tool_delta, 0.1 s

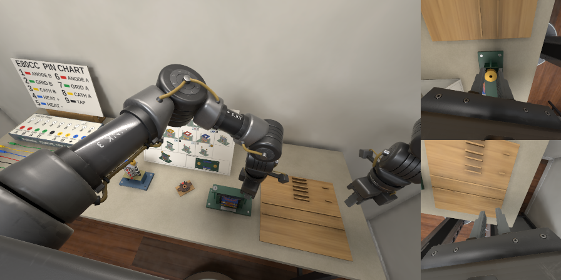R 443 549 239, 0 100 0, 98 0 22, 22. L 139 623 305, 0 100 0, -45 0 -89, 25. Base. Camera 741, 0 74 67, 100 0 0

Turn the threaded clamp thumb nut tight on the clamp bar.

R500500500 L499499500500500568485 B500500500
